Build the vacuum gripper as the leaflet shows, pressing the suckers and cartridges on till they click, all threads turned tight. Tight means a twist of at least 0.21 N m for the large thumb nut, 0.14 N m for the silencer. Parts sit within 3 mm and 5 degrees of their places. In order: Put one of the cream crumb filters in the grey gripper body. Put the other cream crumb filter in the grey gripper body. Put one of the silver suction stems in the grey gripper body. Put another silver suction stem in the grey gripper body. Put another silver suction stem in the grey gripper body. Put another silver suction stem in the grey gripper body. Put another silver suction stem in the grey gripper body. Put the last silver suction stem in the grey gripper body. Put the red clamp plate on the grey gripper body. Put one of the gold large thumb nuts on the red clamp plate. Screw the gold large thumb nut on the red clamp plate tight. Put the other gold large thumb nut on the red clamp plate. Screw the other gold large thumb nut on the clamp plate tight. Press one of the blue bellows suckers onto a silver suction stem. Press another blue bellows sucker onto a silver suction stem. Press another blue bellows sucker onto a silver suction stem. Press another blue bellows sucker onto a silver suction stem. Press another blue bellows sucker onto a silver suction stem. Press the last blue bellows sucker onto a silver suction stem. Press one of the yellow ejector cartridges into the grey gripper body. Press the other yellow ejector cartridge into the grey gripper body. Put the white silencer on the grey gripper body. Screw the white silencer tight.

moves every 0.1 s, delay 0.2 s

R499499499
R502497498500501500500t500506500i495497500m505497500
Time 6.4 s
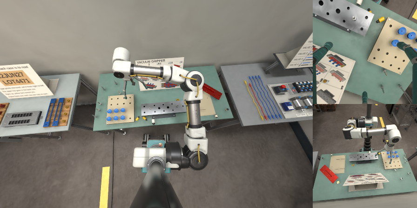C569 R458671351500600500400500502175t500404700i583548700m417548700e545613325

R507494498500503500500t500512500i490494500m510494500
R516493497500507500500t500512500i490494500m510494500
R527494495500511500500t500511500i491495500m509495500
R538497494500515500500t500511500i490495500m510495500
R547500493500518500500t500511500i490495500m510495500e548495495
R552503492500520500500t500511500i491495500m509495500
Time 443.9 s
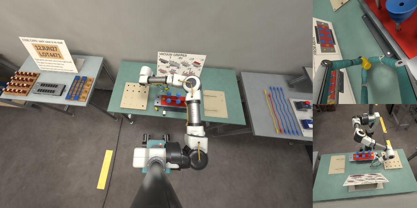C569 R524720377558581497426552458018t500487697i515507699m485507699e553632331

R490476485484491518500
R490477485485491519500i486496495m515496495
R491478485485490519500e522497496
R491480486486490520500i485496495
R490481486487490520500
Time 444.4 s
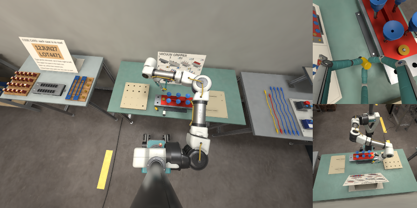C569 R518711371537592484423520440018t500487697i515508699m485507699e564629329

R490482486487490520500i485497495m515497495
R491483486488490520500t500503499
R491485485488490521500
R491487485489490521500
R490489485490490522500
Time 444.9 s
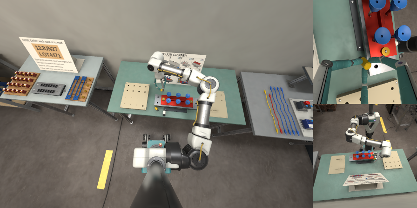C569 R513704365514595471431488428018t500487697i514508699m485507699e573629327

R490492486491490522500e519514497
R491495486491490522500m515498495
R491501486492491522500
R492508487493492520500
R493515490495494516500t500502500m516497495
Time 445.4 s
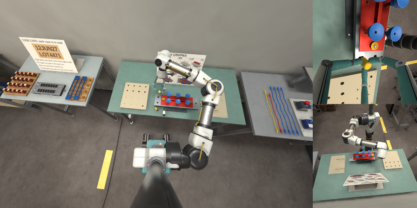C569 R508701359491590458450460423018t500487697i514508699m485508699e581634326

R495518493497496510500
R496514495498498505500
R498508498
R499502499500500501500
R499500499
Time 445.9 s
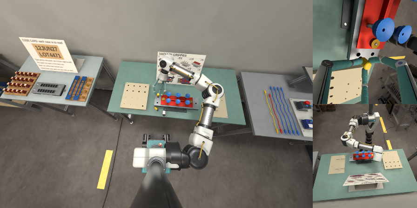C569 R505706355478585452464447423018t500487698i515508699m485508699e586643325

Ri485497495
hold
R499499499500500499500t500502499
R498500499499500497500
R498502499498500494500
R497504499497500492500t500501500
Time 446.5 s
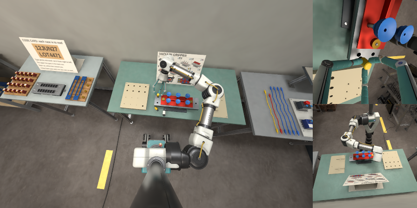C569 R505707355478585452464447423018t500487698i515508699m485508699e587644325

R497506499497500492500
R498508499498500494500m516498495e486498505
R498509499e492501503
R499509499
R499507499
